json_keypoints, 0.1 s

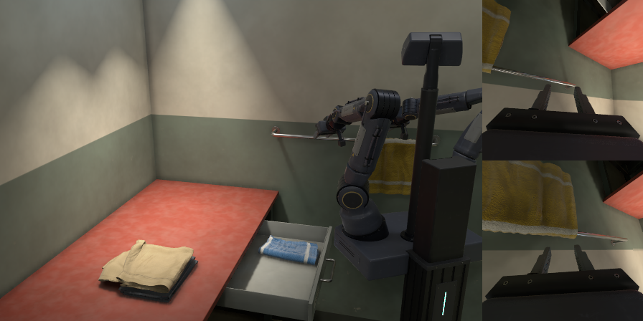R 452 -149 1231, 82 0 -57, 0 100 0, 46. L 451 145 1230, 82 0 -57, 0 100 0, 46. Base. Camera -1324 981 1768, 92 -25 -32, -27 -96 -2
{"right": {"points": [353.9, -149.5, 1300.0, 452.2, -182.0, 1231.0, 451.9, -116.0, 1231.2]}, "left": {"points": [352.9, 144.8, 1299.1, 451.1, 178.2, 1230.3, 451.4, 112.4, 1230.3]}, "base": [0.0, 0.0, 0.000]}

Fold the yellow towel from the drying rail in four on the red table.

{"right": {"points": [353.7, -149.5, 1300.1, 452.0, -182.3, 1231.1, 451.8, -115.8, 1231.2]}, "left": {"points": [352.7, 144.8, 1299.1, 450.9, 178.1, 1230.4, 451.2, 112.3, 1230.4]}, "base": [-4.5, 19.1, -0.121]}
